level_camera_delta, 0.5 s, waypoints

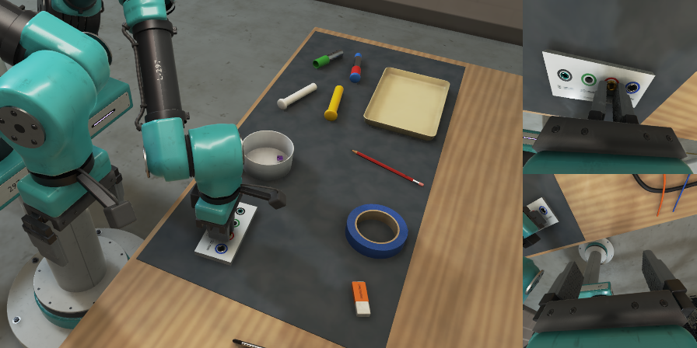R -214 490 404, 0 100 0, -49 0 -87, 94. L -53 698 570, 1 100 0, -29 0 -96, 14. Camera 723, 2 70 72, 100 -3 0

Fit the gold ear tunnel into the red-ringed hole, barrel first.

R500500500 L500504500500501500515
